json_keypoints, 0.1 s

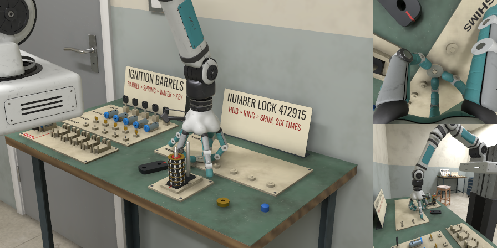R 594 91 5, 0 0 -100, 98 -20 0, 31, tips 0 -24 133, 112 -36 130, 14 19 133, -14 19 133, -112 -36 129. Base. Camera -225 -894 593, 58 74 -35, 78 -62 -1
{"arm": {"points": [594.5, 90.8, 124.8, 569.2, 96.1, 4.9, 619.4, 85.8, 4.8], "thumb": [0.0, -24.3, 132.7], "index": [112.5, -36.4, 129.6], "middle": [13.7, 19.0, 133.3], "ring": [-13.6, 18.7, 132.7], "little": [-112.5, -36.5, 129.2]}, "base": [0.0, 0.0, 0.000]}

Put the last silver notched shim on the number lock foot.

{"arm": {"points": [594.5, 90.8, 124.1, 577.3, 94.4, 4.2, 611.2, 87.5, 4.1], "thumb": [0.0, -21.5, 130.1], "index": [105.5, -34.4, 135.6], "middle": [12.0, 16.3, 131.1], "ring": [-11.8, 16.7, 130.1], "little": [-106.5, -34.5, 134.2]}}
